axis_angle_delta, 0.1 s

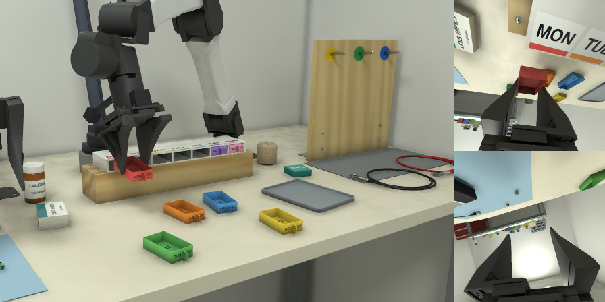R 361 -298 103, 88 9 -48, -4 99 10, 75. L 281 -54 84, 38 4 -93, -4 100 3, 39. Camera 1088 -423 328, -79 56 -24, 57 82 2

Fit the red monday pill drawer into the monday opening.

right position: 0.0 0.0 0.0
left position: -1.8 -0.1 -0.4; rotation: 0.53 0.85 -0.03 0.6; gripper: 2.9
